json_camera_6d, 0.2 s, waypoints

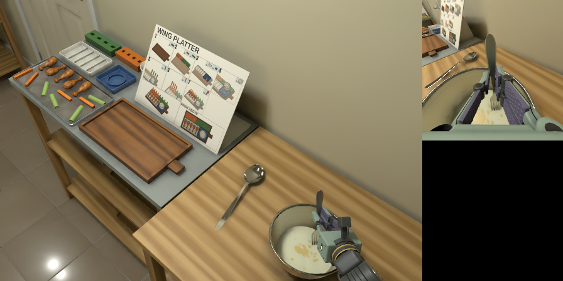R 287 202 1056, -12 -39 91, 99 -3 11, 11. Base. Camera 1035, 0 -68 -74
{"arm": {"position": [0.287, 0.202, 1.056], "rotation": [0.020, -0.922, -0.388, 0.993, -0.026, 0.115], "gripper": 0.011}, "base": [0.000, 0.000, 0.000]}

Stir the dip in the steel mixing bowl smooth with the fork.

{"arm": {"position": [0.274, 0.229, 1.032], "rotation": [0.019, -0.923, -0.385, 0.993, -0.027, 0.114], "gripper": 0.000}, "base": [0.000, 0.000, 0.000]}
